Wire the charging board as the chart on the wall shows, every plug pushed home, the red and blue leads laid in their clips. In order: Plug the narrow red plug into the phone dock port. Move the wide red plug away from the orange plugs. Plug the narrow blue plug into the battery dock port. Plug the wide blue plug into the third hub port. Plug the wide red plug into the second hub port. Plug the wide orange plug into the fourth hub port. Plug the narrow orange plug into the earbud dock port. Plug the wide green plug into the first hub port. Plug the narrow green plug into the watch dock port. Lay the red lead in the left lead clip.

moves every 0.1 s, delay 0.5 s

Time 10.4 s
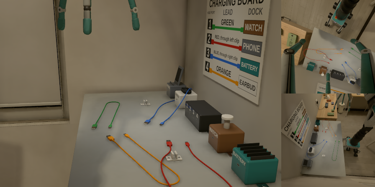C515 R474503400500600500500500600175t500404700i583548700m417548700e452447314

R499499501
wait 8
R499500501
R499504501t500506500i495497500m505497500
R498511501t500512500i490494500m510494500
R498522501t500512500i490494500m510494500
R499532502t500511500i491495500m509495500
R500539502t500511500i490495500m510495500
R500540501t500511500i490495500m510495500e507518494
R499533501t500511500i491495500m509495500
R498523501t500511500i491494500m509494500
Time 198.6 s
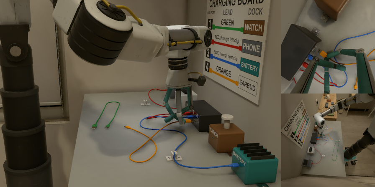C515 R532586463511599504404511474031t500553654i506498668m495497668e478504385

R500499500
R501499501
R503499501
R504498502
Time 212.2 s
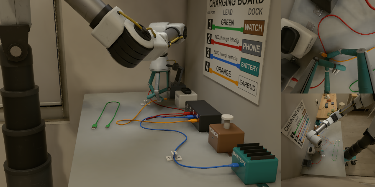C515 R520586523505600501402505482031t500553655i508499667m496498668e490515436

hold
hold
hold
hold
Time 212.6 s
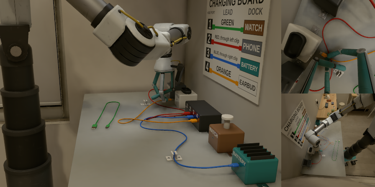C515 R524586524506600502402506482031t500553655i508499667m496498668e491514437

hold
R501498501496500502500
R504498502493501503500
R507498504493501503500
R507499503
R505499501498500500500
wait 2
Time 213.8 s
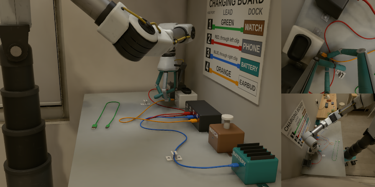C515 R526586524503600495402502482031t500553655i508499667m496498668e493512443

R501499501
R502499501
R504498501
R505498502
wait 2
R501499500
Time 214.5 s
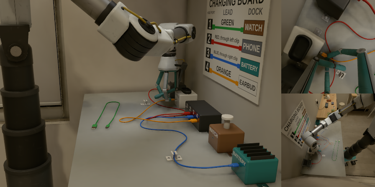C515 R527586524502600495402501482031t500553655i508499667m496498667e493512443

R501499500
hold
hold
R504498501i491498495m508498497
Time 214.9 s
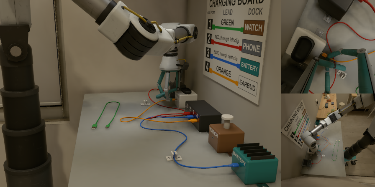C515 R528586524502600496402501482031t500553655i508500667m496499668e494511444

R507497501
R510496502
R512496501m508496496
R512496501
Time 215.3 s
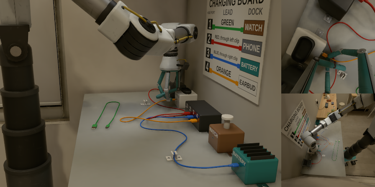C515 R528586524502600496402501482031t500553655i508501667m496500668e494511444

R513495501
hold
R509497501
R501499500
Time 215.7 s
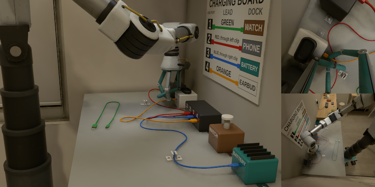C515 R529586524502600496402501482032t500553655i508504668m496503669e494511445

R497501499
R496501499i494495496m505495497
Rm505498498
Ri494499497
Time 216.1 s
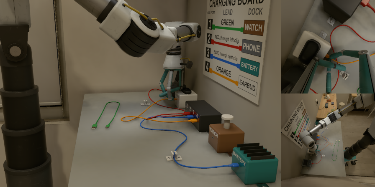C515 R531585525502600496402501482034t500554654i508507669m496505670e495509446

hold
hold
Ri503502502m497502502
hold
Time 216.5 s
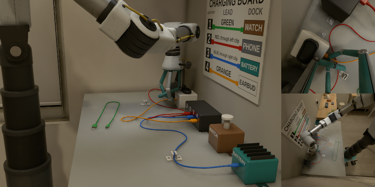C515 R530586525502600496402502482032t500554654i508504668m496502669e494510445

Ri503502502m496502502
Ri504502502m496502502
Ri504502502m496502502
Rm496502502
Ri503502502m496502502
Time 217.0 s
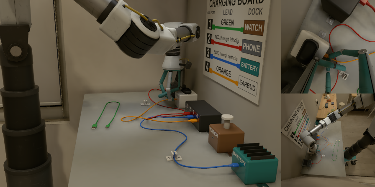C515 R531586524502600496402501482033t500554654i508504669m495503670e494510445

Ri503503502m496502502
Ri503503502m496502502
Ri504502502m496502502
Ri504502502m496502502
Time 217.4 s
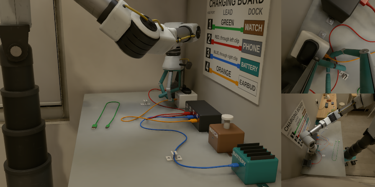C515 R531586524502600496402501482040t500554654i513507672m490506672e494510445

Ri504502502m496502502
Ri504502502m496502502
R498498500t500484507i507504494m491506495
R494493500t500450514i501501491m497502490
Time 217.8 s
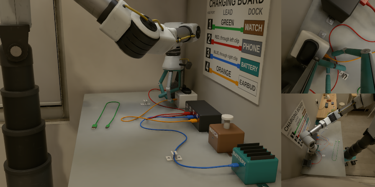C515 R531586524502600496402501482047t500554654i517510674m485508675e494510445

R489486499t500434512i496498492m502499491
R479477496499501501500i493496497m506496496
R468469492499504500500i491495499m505497499e504495482
R456469482500514499500i495498500m505497500e505494470
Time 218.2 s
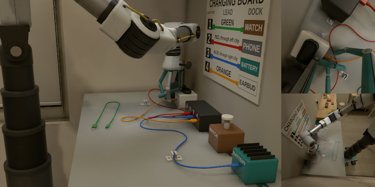C515 R531586524502600496402501482054t500554654i521512676m481511677e494510445

R449476472501524498500i496498500m505498500e502496461
R446487463501534498500i500499500m501500500e497500455
R445495459500539498500t500504498i496497498m504498498e493502455
R445498456500542498500t500501500i499499500m502499500e493499457
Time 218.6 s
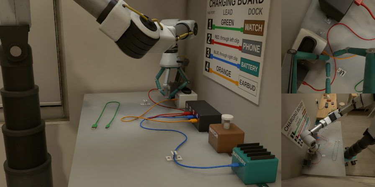C515 R528582524503600496402502482024t500491667i520511668m480511668e494510443

R444499456499543497500t500503498i496498498m504497498e494496459
R444499455499544497500t500498501i500501501m500500501e493495462
R444499455498544497500e493495465
R444499455498545498500e487501467
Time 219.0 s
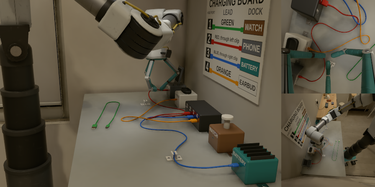C515 R512573516505600496400505505020t500485668i514508667m485509668e495509431

R444498455497545498500e481507469
R443499454497546498500e474513469
R444500455496545498500e463521469
R450507461496539499500e444534470
